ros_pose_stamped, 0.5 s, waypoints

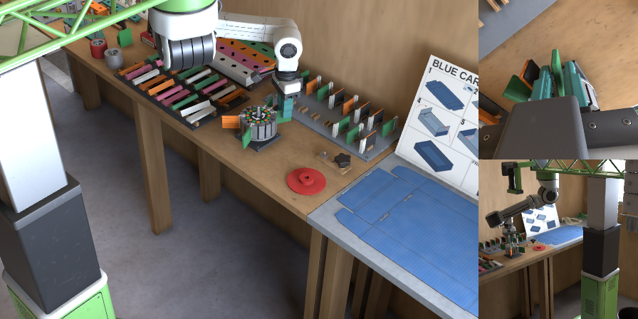R 719 45 67, 0 0 -100, -41 -91 0, 18. Base. Camera -414 -911 1161, 53 54 -65, 70 -71 -1
pose: {position: {x: 0.7187, y: 0.0446, z: 0.0672}, orientation: {x: -0.977, y: 0.212, z: -0.001, w: 0.001}}
gripper: {position: 0.0179}
base: {forward: 0.0000, left: 0.0000, turn_left: 0.000}

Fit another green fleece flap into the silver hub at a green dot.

pose: {position: {x: 0.7501, y: 0.0090, z: 0.0989}, orientation: {x: -0.987, y: 0.161, z: -0.002, w: 0.002}}
gripper: {position: 0.0239}
base: {forward: 0.0001, left: -0.0001, turn_left: 0.000}
